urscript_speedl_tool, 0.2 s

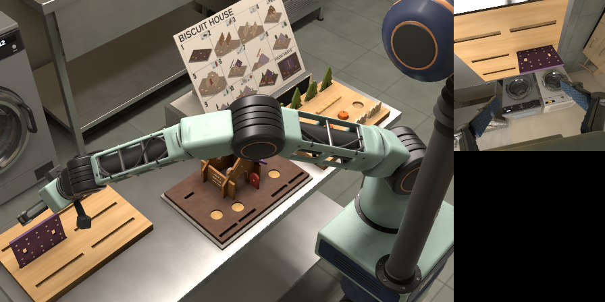R -415 1006 861, -52 75 41, -63 -1 -78, 138. Base. Camera 1196, 0 70 71, 100 0 0

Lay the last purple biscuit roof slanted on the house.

speedl(in_tool([0.005, 0.163, 0.104, 0.25, -0.19, 0.27]), a=5)
rq_move(0)
set_base([0.000, 0.000, 0.00])
